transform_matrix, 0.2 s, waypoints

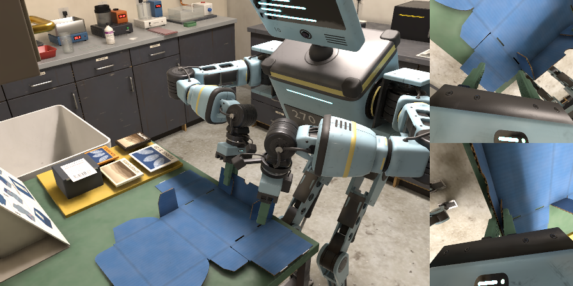R 451 -67 894, 31 3 -95, 95 -6 31, 10. L 541 158 968, 6 -18 -98, -83 -55 6, 69. Base. Camera 1094 653 1562, -56 -68 -48, -75 66 -5
right matrix: 0.043 0.950 0.309 0.451 0.998 -0.056 0.034 -0.067 0.049 0.307 -0.950 0.894; gripper: 0.010
left matrix: 0.552 -0.832 0.055 0.541 -0.814 -0.552 -0.183 0.158 0.183 0.056 -0.982 0.968; gripper: 0.069
base: 0.000 0.000 0.000

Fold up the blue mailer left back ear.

right matrix: 0.043 0.950 0.311 0.451 0.996 -0.064 0.057 -0.069 0.074 0.307 -0.949 0.895; gripper: 0.000
left matrix: 0.752 -0.659 -0.008 0.577 -0.633 -0.720 -0.285 0.169 0.182 0.220 -0.958 0.973
